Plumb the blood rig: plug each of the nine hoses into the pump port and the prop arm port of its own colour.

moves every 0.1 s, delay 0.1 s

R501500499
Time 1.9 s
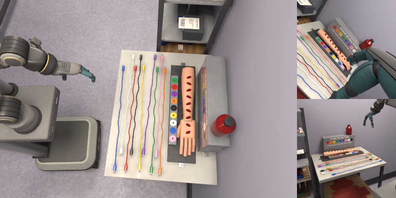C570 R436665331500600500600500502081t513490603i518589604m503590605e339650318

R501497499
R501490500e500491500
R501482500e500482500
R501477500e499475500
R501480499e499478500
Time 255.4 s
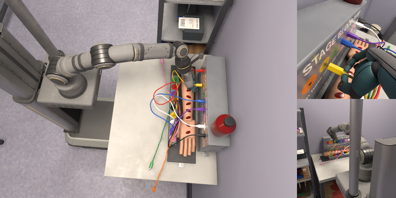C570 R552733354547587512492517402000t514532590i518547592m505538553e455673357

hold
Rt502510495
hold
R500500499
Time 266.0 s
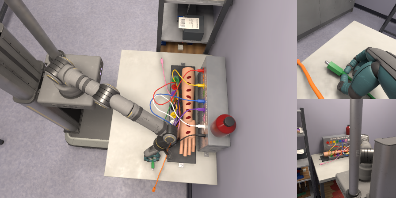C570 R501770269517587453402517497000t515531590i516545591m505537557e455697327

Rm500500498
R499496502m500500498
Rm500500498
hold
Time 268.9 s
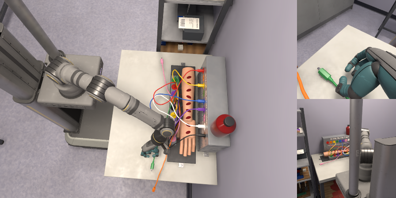C570 R499762274521586453403523497005t515527590i515552591m506537562e452685329

hold
hold
hold
hold
R504507495499496506500
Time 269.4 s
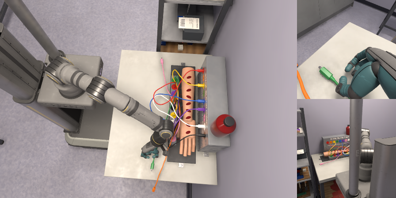C570 R500764273522586453403524498005t515527590i515552591m506537562e451685328

R507514490499491511500
R508519488499490513500
R506518489499492510500
R504514492
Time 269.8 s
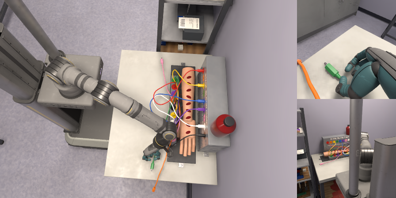C570 R501768270517587454401513490005t515527590i515552591m506537562e454693328

R503512494
R502507496500499500500
R501504497
R500502499
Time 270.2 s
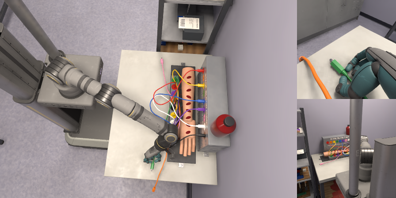C570 R502772268515588454401510487005t515527590i515552591m506537562e456701328

Ri499501501
R500502499500500500500i499501502
hold
Ri499502502
Ri499502502
Rt500504500i500497501
hold
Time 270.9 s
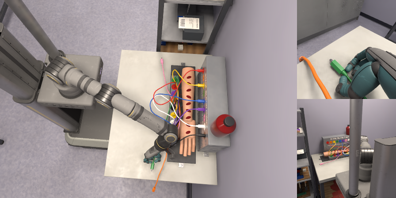C570 R502772268515588454401510487004t515527590i515551591m506537562e456701328

Rt500504500i500496501
R501502500t500504500i500496501
Rt500501499i500499500
Rt501506497i501495498m500500498
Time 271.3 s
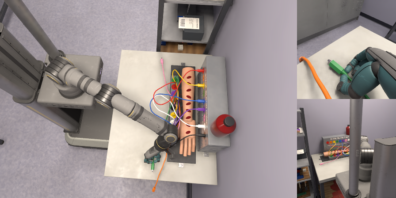C570 R502772268515588454401510487000t515530591i515547591m506537562e456701328

Rt502510494i502491495m500500497
Rt502511494
R500493502500499500500t501510495m500500497
R498479506500498500500
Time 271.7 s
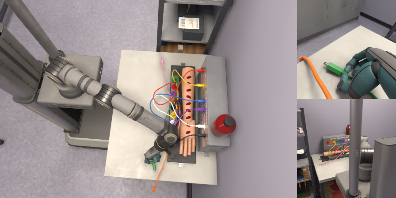C570 R502772268515588455401510487000t515532590i517546590m506537559e456702328

R496466516502495502500t501508496i500493496m500500497
R493459529505492506500t501505498i499495498
R490459545508489512500t501504498i499496498m500500497
R487461558511487518500t501506497i500494497
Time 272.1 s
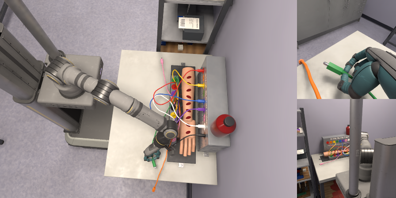C570 R501764272516589457402509482000t514532590i517546591m506537556e454690330

R485463568511486520500t501507497i501493497m500500498
R486464573510485518500t502508496i502492496m500501498
R489465575507486514500t502509495i502491495
R495465576504487509500t502511494i501490494
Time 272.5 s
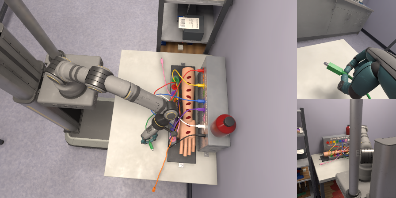C570 R497751293504595469406493467000t514532590i516546591m506537554e451675337

R499465577501487504500
R501465578499487499500
R501465578498485495500
R501464576498484491500
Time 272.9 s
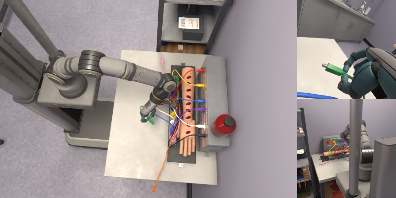C570 R496740318502596471413488452000t514532590i519545591m506538553e446664347

R510460565499479487500
R527455547500474484500
R546454528501469483500
R561457513503466484500t502509496i499492496
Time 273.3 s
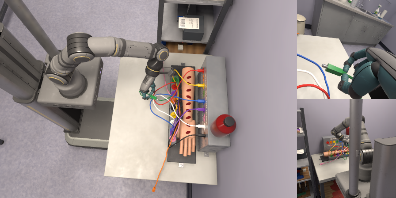C570 R499727341521594472425497434000t514532590i519545591m506538553e437654356

R570471504504464486500t502508496i498493496
R575490498506464488500t502509495
R576510496506465492500t502510494i497492495
R572524496506467495500t504511494i501490494
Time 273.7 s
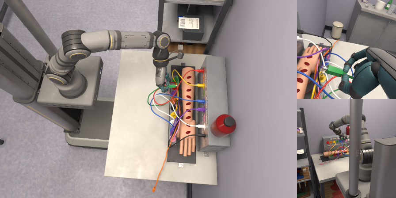C570 R521716345544589489457510411000t512532590i516546591m506538553e436653356

R561531496504473497500
R545533496503481498500
R531534497501489499500
R522535496
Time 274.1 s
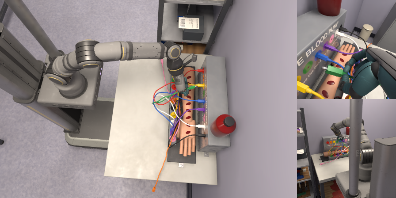C570 R542724345548587509488517402000t512533590i518545591m506538553e446662352

R515530497
R509519498t503508496i499493496
Rt503505498i499496498
hold
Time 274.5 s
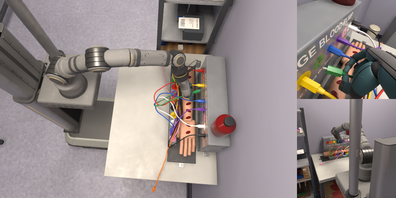C570 R549734344548587511492517402000t512532590i517546591m506538553e451669352

hold
hold
hold
hold
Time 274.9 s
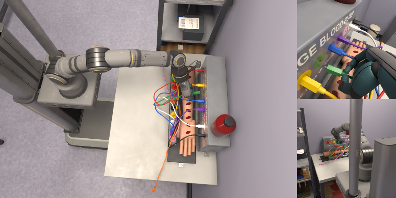C570 R549735344548587511492517402000t513532591i516546592m506538553e452669352

hold
R501499499498502501500
R502498498495504501500
R503498498492506501500
R503498499492507501500
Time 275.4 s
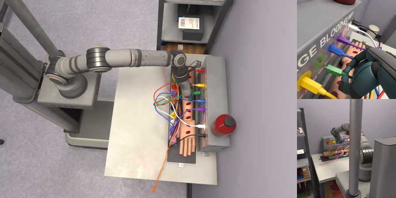C570 R549734344548588509490515402000t513532591i516546592m506538553e452670352

R503498499494505501500
R504499499
R505499499
R505500499
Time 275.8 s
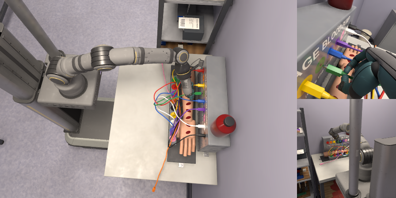C570 R550734343547588499484507401000t513532591i516546592m506538553e455673355

R504500499
R503499499
R503497501t503506497i501494497
R503495503t503507496
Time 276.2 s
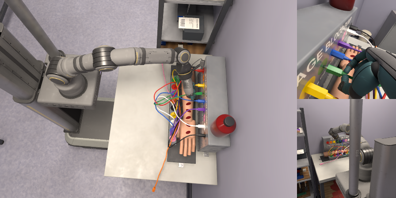C570 R551734343547588499484507401000t513532591i516546592m506538553e456675356

Rt503509496i501492496
R502497502t503510495i502491495
R502499501t504511494
Rt504512493i502489493
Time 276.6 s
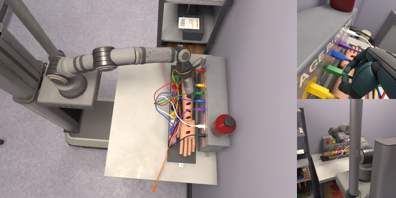C570 R551733344547588499484507402000t512532591i516546592m506538553e456675356

hold
hold
hold
hold
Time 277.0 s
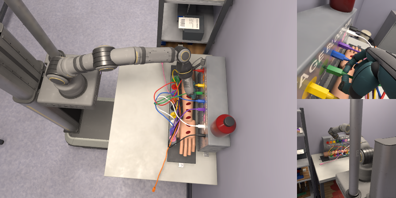C570 R551733344547588499484507402000t512532590i517546592m506538553e456675356

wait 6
R505500502t505517489i502483488m500500501
R508500502t506524481i504477480
R511500503t507525481
R512500503m500500499
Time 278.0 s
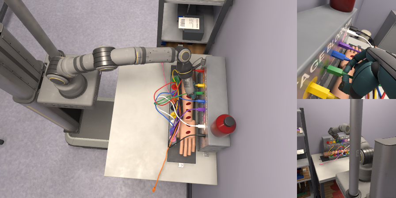C570 R552733344546589499484507402000t512533590i516546592m506538553e457676357

R513500504
R514500504
hold
hold
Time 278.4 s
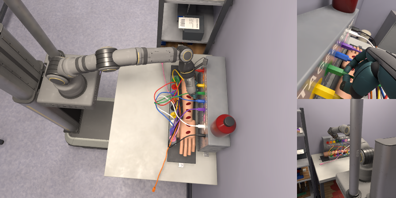C570 R554733344546589498483507402000t511534590i515547592m506538553e458679358

R508499502
R505499501
R503499500
R500500499
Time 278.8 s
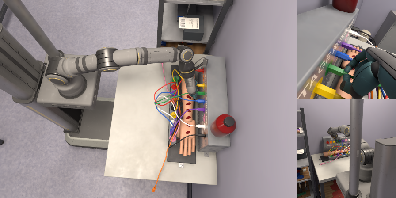C570 R554733344546589498483507402000t511534590i515547592m506538552e459680358

hold
hold
hold
R501499500
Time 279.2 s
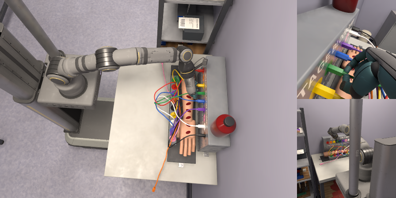C570 R554733344547588499484507402000t511534590i516547592m506538552e458678357

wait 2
Rt507522483i505478482m500500501
Rt505512492i503487491m500499504
Rt504498499i500500498m500500505
Rt503493500i499506499m500499507
Rt503492500i499506500m500500503
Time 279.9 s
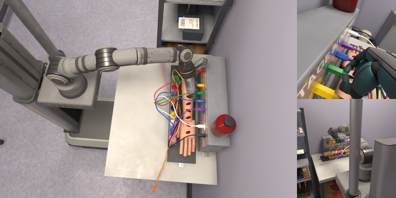C570 R554733344546589499484507402000t513532590i515548591m506537557e458678357

Rt502493500i499506500m500500502
Rt501497500i500502500m500500502
Rm500500503
R497494500t500501500i500499500
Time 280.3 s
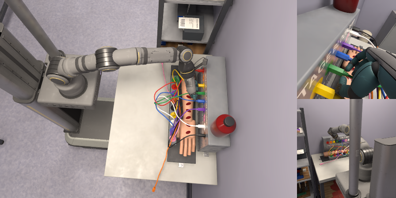C570 R554733344547588499484507401007t515525590i515554591m506537560e458677357

R492485500
R487474505499497499500
R482468515497490498500
R478466531495479497500e464452503
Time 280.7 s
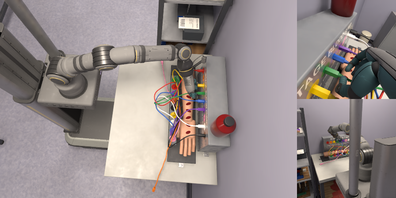C570 R551728345547588499486507401006t515526590i515553591m506537562e456674357

R472467548493467496500
R467474561491457495500
R464486570490450496500
R462500573490446498500
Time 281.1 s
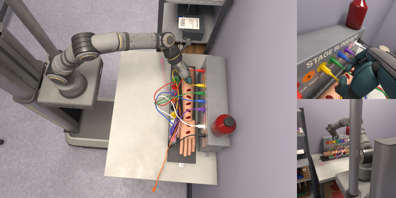C570 R543717361550586510523498403006t515526590i515553591m506537562e442657358

R462513573491444500500
R464527566493444502500
R466543558495444504500
R469558547498446507500
